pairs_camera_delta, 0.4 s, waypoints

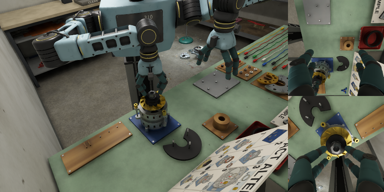R 30 -27 707, 9 75 65, -100 9 3, 42, tips 18 -29 131, 19 29 131, -19 29 131, -19 -28 131. L 257 -105 659, 9 75 65, 58 49 -65, 109, tips 19 63 132, 19 -62 132, -19 -63 131, -19 62 131. Base. Camera 611, -9 -76 -65

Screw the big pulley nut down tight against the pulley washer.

R: position x=-17 y=+8 z=-7 rotation rx=-5.4 ry=-47.2 rz=-40.6 grip=+1 thumb thumb_x=+0 thumb_y=+0 thumb_z=+0 index index_x=+0 index_y=+0 index_z=+0 middle middle_x=+0 middle_y=+0 middle_z=+0 ring ring_x=+0 ring_y=+1 ring_z=+0 | L: position x=+0 y=+0 z=+0 grip=-1 index index_x=+0 index_y=+0 index_z=+0 middle middle_x=+0 middle_y=-1 middle_z=+0 ring ring_x=+0 ring_y=+1 ring_z=+0 | base forward=+0 left=+0 turn_left=+0.0
